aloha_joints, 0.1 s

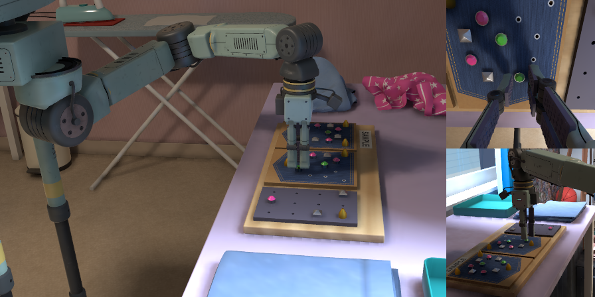R joints -63 101 81 102 78 97 -38, 709 97 60, 0 0 -100, -3 -100 0, 21. Torso joints 525. Camera 761 -971 556, -18 90 -40, 98 17 -6
[-1.107, 1.755, 1.407, 1.781, 1.356, 1.693, -0.670, 0.17, 0.525]

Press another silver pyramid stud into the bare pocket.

[-1.062, 1.774, 1.398, 1.738, 1.340, 1.707, -0.677, 0.21, 0.525]
